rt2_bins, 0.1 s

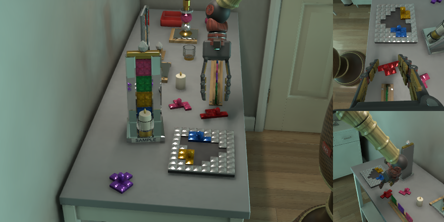R 559 -149 87, 10 49 -87, 98 -20 0, 60. Base. Camera 917 1154 871, -12 -84 -54, -99 15 0

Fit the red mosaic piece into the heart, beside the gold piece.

0 128 128 128 128 128 128 140 128 128 128
